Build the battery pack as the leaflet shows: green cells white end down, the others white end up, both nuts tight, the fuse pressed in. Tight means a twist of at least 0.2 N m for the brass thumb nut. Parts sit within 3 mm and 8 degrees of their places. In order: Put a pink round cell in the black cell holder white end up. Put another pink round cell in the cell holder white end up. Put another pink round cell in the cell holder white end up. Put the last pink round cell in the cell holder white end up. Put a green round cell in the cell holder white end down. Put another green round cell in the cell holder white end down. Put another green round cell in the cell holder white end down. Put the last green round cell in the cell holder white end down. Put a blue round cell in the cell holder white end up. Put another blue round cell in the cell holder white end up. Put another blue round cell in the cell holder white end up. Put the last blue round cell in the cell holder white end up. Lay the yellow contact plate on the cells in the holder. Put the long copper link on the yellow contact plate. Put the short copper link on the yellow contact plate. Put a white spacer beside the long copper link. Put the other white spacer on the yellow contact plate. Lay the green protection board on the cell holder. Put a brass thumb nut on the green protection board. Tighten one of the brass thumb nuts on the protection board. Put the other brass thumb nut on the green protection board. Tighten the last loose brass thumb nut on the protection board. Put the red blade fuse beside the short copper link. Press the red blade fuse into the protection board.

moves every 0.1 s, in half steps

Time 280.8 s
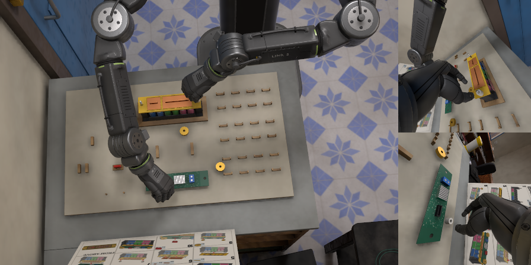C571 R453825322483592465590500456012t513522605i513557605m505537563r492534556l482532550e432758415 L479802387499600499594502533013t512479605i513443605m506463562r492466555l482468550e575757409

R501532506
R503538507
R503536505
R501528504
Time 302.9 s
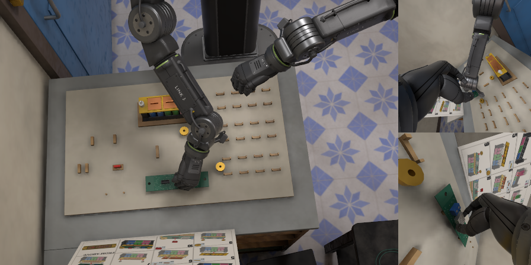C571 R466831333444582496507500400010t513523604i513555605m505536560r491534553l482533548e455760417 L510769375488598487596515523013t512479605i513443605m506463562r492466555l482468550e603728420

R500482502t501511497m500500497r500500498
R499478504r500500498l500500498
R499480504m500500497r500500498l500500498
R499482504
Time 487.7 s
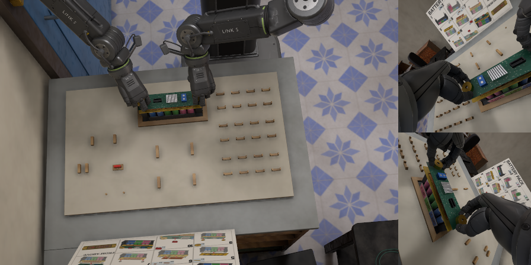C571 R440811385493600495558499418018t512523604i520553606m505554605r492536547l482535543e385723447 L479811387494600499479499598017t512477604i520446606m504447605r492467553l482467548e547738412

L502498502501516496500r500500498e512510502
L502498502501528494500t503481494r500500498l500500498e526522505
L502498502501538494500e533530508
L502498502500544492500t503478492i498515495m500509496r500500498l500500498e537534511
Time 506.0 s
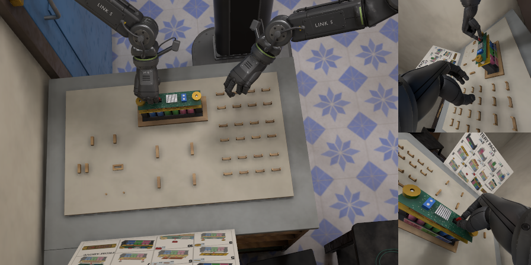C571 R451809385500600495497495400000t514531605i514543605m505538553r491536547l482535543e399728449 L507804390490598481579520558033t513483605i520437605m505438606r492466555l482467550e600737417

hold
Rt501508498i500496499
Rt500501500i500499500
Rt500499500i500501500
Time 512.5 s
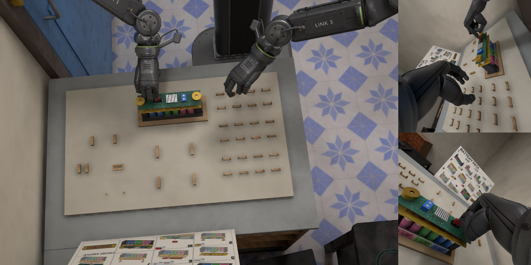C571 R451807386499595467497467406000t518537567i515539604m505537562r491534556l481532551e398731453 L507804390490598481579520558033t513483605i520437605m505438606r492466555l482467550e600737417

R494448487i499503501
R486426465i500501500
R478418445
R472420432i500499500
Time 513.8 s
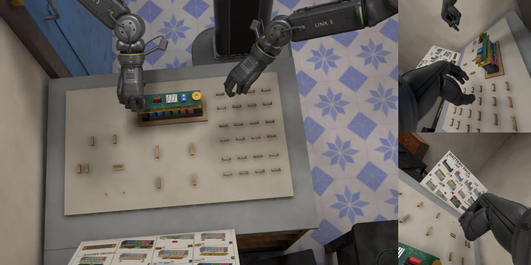C571 R445788370499595467497467405000t518537567i515538604m505537562r491534556l481532551e395722454 L507804390490598481579520558033t513483605i520437605m505438606r492466555l482467550e600737417

hold
Ri500501501
hold
hold
hold
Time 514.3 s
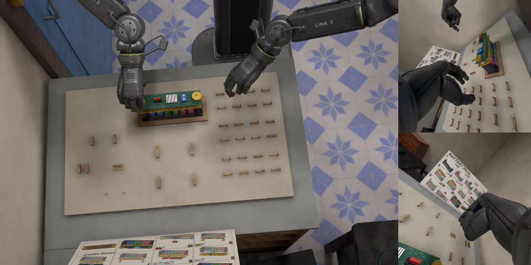C571 R445788371499595467497467405000t518537567i515539604m505537562r491534556l481532551e395722454 L507804390490598481579520558033t513483605i520437605m505438606r492466555l482467550e600737417

hold
hold
hold
hold
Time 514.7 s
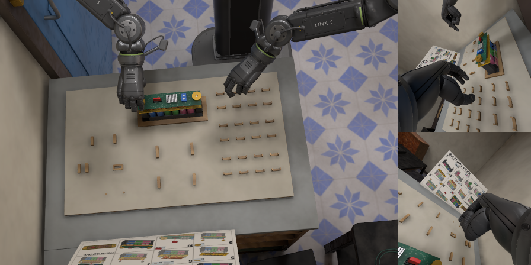C571 R445788371499595467497467405000t518537567i515540604m505537562r491534556l481532551e395722454 L507804390490598481579520558033t513483605i520437605m505438606r492466555l482467550e600737417

hold
hold
hold
hold
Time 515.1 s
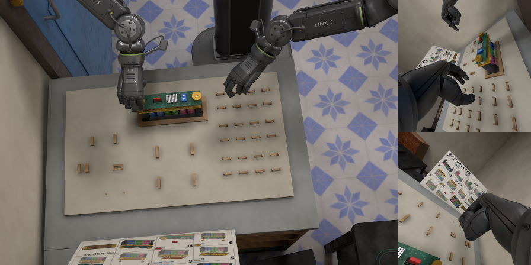C571 R445788371499595467497467405000t518537567i515540604m505537562r491534556l481532551e395722454 L507804390490598481579520558033t513483605i520437605m505438606r492466555l482467550e600737417

done
